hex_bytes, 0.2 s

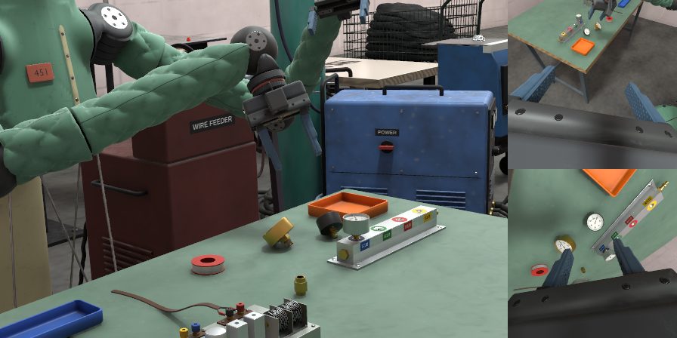R 60 333 1429, 32 84 -43, 95 -29 15, 63. L 183 149 1952, -17 49 -85, -93 21 30, 110. Camera 1316, -1 24 97, 100 4 0

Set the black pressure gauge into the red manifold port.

8858CF9B98E97D05726D27FC7FC804800800800000
